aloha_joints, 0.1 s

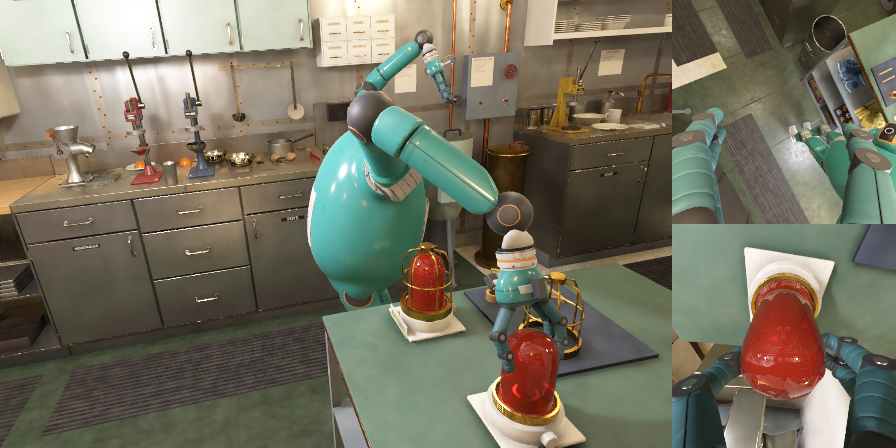R joints 51 138 -85 102 -71 43 136, 182 -736 142, 11 -34 -93, 92 39 -3, 76, tips 0 -48 145, 12 47 146, -12 45 147. L joints 80 121 -30 97 -47 102 -84, 310 423 438, 34 -28 -90, -29 -94 18, 126, tips 0 75 145, 12 -74 147, -12 -74 147. Torso joints 477. Base. Camera -107 -1308 617, -2 93 -37, 100 0 -6
[1.388, 2.104, -0.531, 1.700, -0.820, 1.774, -1.469, 1.00, 0.000, 0.075, 0.145, 0.012, -0.074, 0.147, -0.012, -0.074, 0.147, 0.890, 2.409, -1.486, 1.780, -1.246, 0.742, 2.380, 0.60, 0.000, -0.048, 0.145, 0.012, 0.047, 0.146, -0.012, 0.045, 0.147, 0.477, 0.000, 0.000, 0.000]

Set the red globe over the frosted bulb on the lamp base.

[1.387, 2.103, -0.530, 1.701, -0.821, 1.774, -1.467, 1.00, 0.000, 0.075, 0.145, 0.012, -0.074, 0.147, -0.012, -0.074, 0.147, 0.887, 2.405, -1.491, 1.781, -1.249, 0.733, 2.382, 0.48, 0.000, -0.031, 0.144, 0.012, 0.033, 0.146, -0.012, 0.031, 0.146, 0.477, 0.000, 0.000, 0.000]
